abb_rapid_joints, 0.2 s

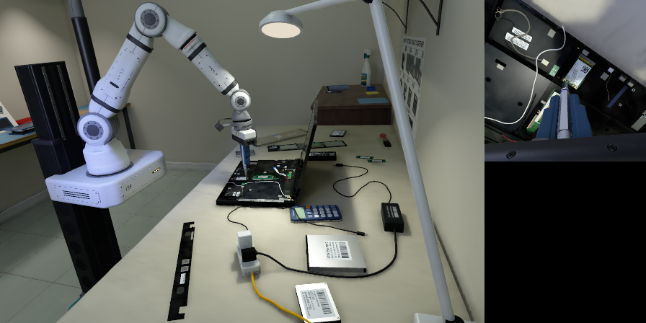R joints -26 32 111 0 36 158, 507 218 93, 0 0 -100, -75 66 0, 11. Torso joints 454. Base. Camera 962 -798 505, -39 85 -35, 92 39 -9
MoveAbsJ [-26.0,32.4,111.2,0.0,36.1,157.6], vmax, fine, tool0;
g_MoveTo 11.3;
Set_torso [453.8];
Set_base [0.0,0.0,0.0];

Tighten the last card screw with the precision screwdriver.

MoveAbsJ [-26.2,32.2,111.4,0.2,36.2,128.7], vmax, fine, tool0;
g_MoveTo 0.0;
Set_base [0.1,0.0,0.0];
